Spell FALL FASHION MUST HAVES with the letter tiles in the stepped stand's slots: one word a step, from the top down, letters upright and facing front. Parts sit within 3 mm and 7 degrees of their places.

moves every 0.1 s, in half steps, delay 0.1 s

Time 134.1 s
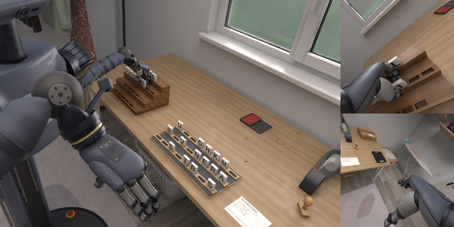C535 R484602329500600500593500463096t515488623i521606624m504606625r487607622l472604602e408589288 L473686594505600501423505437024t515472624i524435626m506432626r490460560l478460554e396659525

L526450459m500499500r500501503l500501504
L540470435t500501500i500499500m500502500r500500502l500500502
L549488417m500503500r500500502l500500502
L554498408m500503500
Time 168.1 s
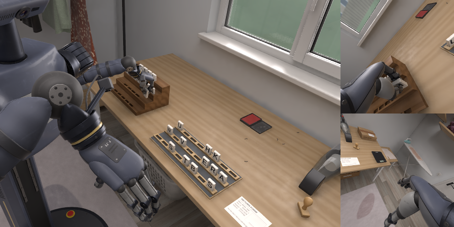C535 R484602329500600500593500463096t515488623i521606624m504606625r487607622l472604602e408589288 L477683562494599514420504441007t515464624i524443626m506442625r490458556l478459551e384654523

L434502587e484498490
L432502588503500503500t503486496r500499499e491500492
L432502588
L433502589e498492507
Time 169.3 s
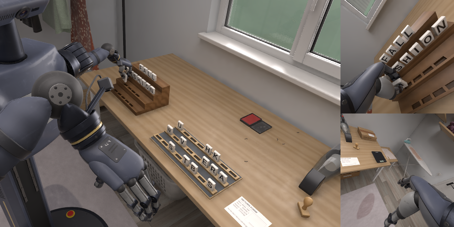C535 R484602329500600500593500463096t515488623i521606624m504606625r487607622l472604602e408589288 L444687606491598516420502441007t516464624i524443626m506442625r490457556l478459551e381652523

hold
hold
hold
hold
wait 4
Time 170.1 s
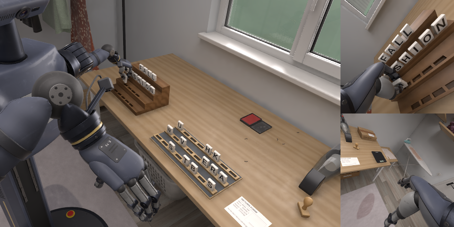C535 R484602329500600500593500463096t515488623i521606624m504606625r487607622l472604602e408589288 L445688606491598517420502441007t516464624i524443626m506442625r490457556l478459551e382653523

L503514503496498498500
L505526506495494497500
L507524505496496498500
L504518502
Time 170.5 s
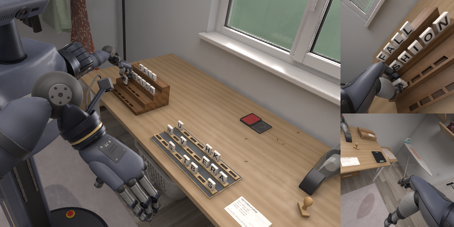C535 R484602329500600500593500463096t515488623i521606624m504606625r487607622l472604602e408589288 L445691607492599514421502439007t516464624i524443626m506442625r490457556l478459551e383653523

L503514500
L501512502
L501508502
L503508500
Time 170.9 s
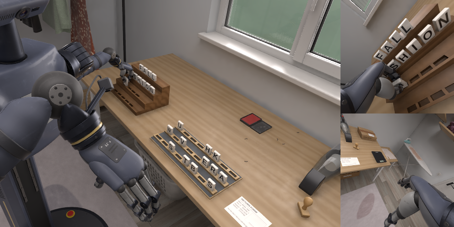C535 R484602329500600500593500463096t515488623i521606624m504606625r487607622l472604602e408589288 L446694607492599513421502439007t516464624i524443626m506442625r490457556l478459551e384654523

L500510500497500497500
L497512503492500493500
L492514506486500488500
L493514508482500487500
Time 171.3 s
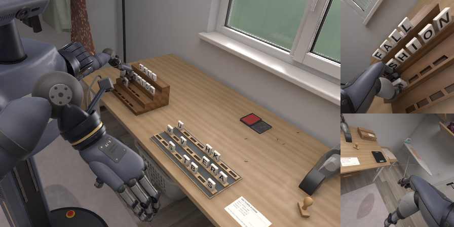C535 R484602329500600500593500463096t515488623i521606624m504606625r487607622l472604602e408589288 L446695607495599510421502439007t516464624i524443626m506442625r490457556l478459551e385654523

L495514507483500488500
L497512505488500492500
hold
L500504500499500498500
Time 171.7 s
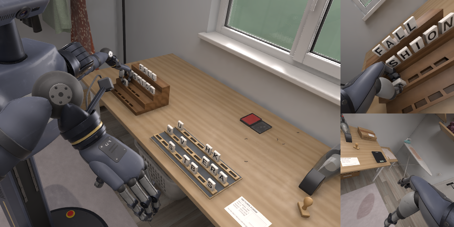C535 R484602329500600500593500463096t515488623i521606624m504606625r487607622l472604602e408589288 L445698608503600499421501439007t516464624i524443626m506442625r490457556l478459551e387654526

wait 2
Lt501493498i500504499m499503499
Lt500499500i500500501m500501500
Lt500501500i500498500m500498500
Lt500503500i499497500m500497500
